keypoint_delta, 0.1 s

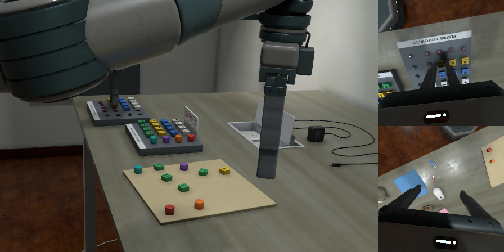R 133 251 672, 0 100 0, 21 0 98, 128. L -255 478 1746, 0 100 0, -30 0 95, 28. Base. Camera 534, 2 31 95, 100 -5 0

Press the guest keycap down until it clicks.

R500500500 L500495500 B500500500
